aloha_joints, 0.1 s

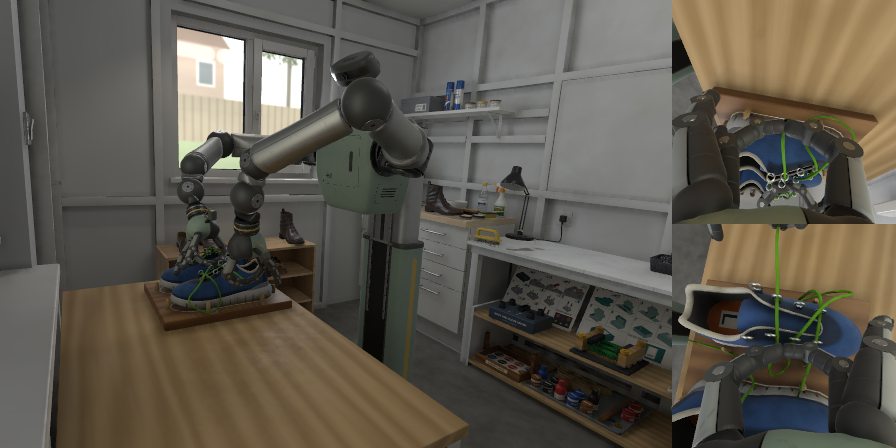R joints 93 37 -107 98 -47 21 145, 522 -37 898, -11 55 -83, 98 19 0, 0, tips 0 -9 129, 23 96 135, 0 5 132, -23 96 134. L joints 110 32 -126 106 -50 19 -14, 494 122 888, -10 -23 -97, 99 2 -11, 0, tips 0 9 130, 23 -78 145, 0 -5 132, -23 -77 145. Torso joints 713. Base. Camera 876 1026 1216, -58 -80 -17, -82 58 5
[1.925, 0.565, -2.201, 1.857, -0.880, 0.328, -0.248, 0.00, 0.000, 0.009, 0.130, 0.023, -0.078, 0.145, 0.000, -0.005, 0.132, -0.023, -0.077, 0.145, 1.623, 0.642, -1.864, 1.713, -0.822, 0.372, 2.535, 0.00, 0.000, -0.009, 0.129, 0.023, 0.096, 0.135, 0.000, 0.005, 0.132, -0.023, 0.096, 0.134, 0.713, 0.000, 0.000, 0.000]

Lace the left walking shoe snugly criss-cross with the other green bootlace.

[1.929, 0.565, -2.204, 1.857, -0.889, 0.329, -0.243, 0.00, 0.000, 0.011, 0.127, 0.023, -0.094, 0.136, 0.000, -0.007, 0.128, -0.023, -0.095, 0.136, 1.624, 0.642, -1.864, 1.714, -0.823, 0.371, 2.535, 0.00, 0.000, -0.006, 0.128, 0.023, 0.099, 0.132, 0.000, 0.001, 0.129, -0.023, 0.097, 0.134, 0.713, 0.000, 0.000, 0.000]
